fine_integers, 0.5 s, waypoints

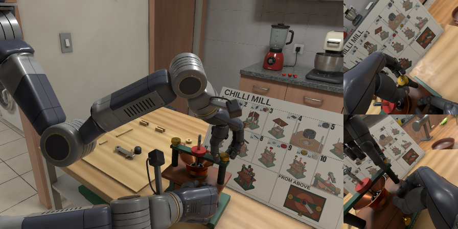R 512 -36 987, 44 80 -41, 88 -48 1, 0, tips 19 34 124, 17 55 124, 6 44 73, -10 40 64, -21 40 58. L 570 -31 1063, 0 -1 -100, -97 -24 0, 29, tips 15 -25 124, 23 -68 125, 6 -69 125, -10 -40 66, -21 -39 60. Base. Camera 270 -473 1392, 31 86 -40, 94 -33 3
51184,-3608,98717,-19351,-11604,-12605,0,1864,3438,12380,1733,5482,12366,627,4381,7279,-973,4008,6442,-2147,3953,5837,56969,-3150,106286,24702,-19350,57,2878,1517,-2461,12410,2334,-6826,12540,606,-6852,12518,-986,-4031,6607,-2131,-3913,5958,0,0,0

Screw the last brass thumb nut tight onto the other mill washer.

51183,-3500,97752,-19444,-11716,-12361,259,1547,3326,12400,1544,6002,12526,627,4379,7287,-983,4107,6305,-2126,3955,5849,57069,-3138,106246,24610,-19482,-89,437,1577,-3541,12239,2311,-5878,12439,608,-5915,12419,-992,-4052,6597,-2129,-3920,5923,73,3,-6
